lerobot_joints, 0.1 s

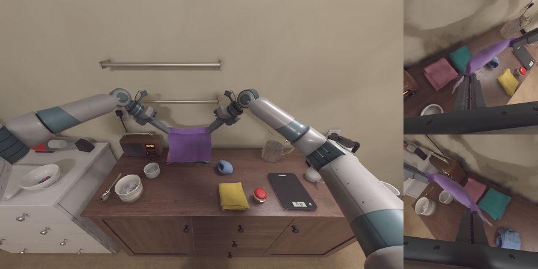R joints 75 28 -58 87 84 -75 28, 738 -37 406, 24 58 -78, 48 -77 -43, 3. L joints 92 46 -87 86 110 -60 10, 738 183 406, 24 -58 -78, -48 -77 42, 5. Torso joints 751. Base. Head 0 35. Camera 145 1 801, 82 0 -58, 0 -100 0
{"right_j1.pos": 74.8, "right_j2.pos": 28.0, "right_j3.pos": -58.4, "right_j4.pos": 87.1, "right_j5.pos": 84.0, "right_j6.pos": -74.7, "right_j7.pos": 27.7, "right_grip.pos": 2, "left_j1.pos": 91.7, "left_j2.pos": 45.9, "left_j3.pos": -87.1, "left_j4.pos": 86.1, "left_j5.pos": 110.2, "left_j6.pos": -59.6, "left_j7.pos": 10.5, "left_grip.pos": 4, "t1.pos": 750.8, "forward.pos": 0.0, "left.pos": 0.0, "turn_left.pos": 0.0, "pan.pos": 0.0, "tilt.pos": 34.9}

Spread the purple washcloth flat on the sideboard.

{"right_j1.pos": 72.3, "right_j2.pos": 28.1, "right_j3.pos": -58.9, "right_j4.pos": 87.1, "right_j5.pos": 82.9, "right_j6.pos": -73.1, "right_j7.pos": 26.8, "right_grip.pos": 3, "left_j1.pos": 89.1, "left_j2.pos": 45.6, "left_j3.pos": -87.3, "left_j4.pos": 85.8, "left_j5.pos": 109.4, "left_j6.pos": -58.2, "left_j7.pos": 9.9, "left_grip.pos": 4, "t1.pos": 750.8, "forward.pos": 0.1, "left.pos": 0.0, "turn_left.pos": 0.0, "pan.pos": -0.1, "tilt.pos": 34.9}
